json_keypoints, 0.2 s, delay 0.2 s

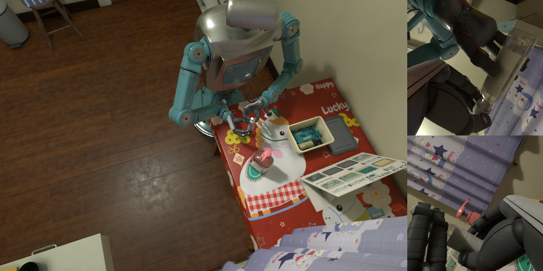R 437 -74 842, 56 76 33, 81 -59 -3, 25, tips 15 26 124, 21 65 126, 4 66 125. L 429 -75 913, 78 -45 45, 44 89 13, 16, tips 15 -28 124, 21 -61 126, 4 -58 125. Base. Camera 834 -537 2061, -34 17 -93, 39 92 3
{"right": {"points": [369.7, -164.6, 802.2, 419.1, -60.5, 842.5, 455.5, -86.9, 841.0], "thumb": [14.8, 25.5, 124.3], "index": [21.0, 65.2, 125.9], "middle": [3.8, 66.0, 125.4]}, "left": {"points": [336.3, -21.8, 859.4, 437.4, -59.1, 915.3, 421.4, -91.5, 910.7], "thumb": [14.7, -28.3, 124.4], "index": [20.9, -61.3, 125.7], "middle": [4.0, -58.1, 125.0]}, "base": [0.0, 0.0, 0.000]}

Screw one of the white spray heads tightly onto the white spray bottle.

{"right": {"points": [369.9, -164.4, 802.9, 425.3, -64.7, 843.1, 449.6, -82.3, 842.0], "thumb": [18.7, 45.4, 118.5], "index": [19.9, 51.4, 121.6], "middle": [4.0, 60.2, 123.3]}, "left": {"points": [336.0, -21.5, 857.6, 434.1, -65.4, 912.1, 424.5, -84.7, 909.4], "thumb": [19.7, -48.3, 118.4], "index": [20.4, -51.6, 122.7], "middle": [4.4, -48.3, 120.1]}, "base": [-0.1, -0.1, 0.000]}
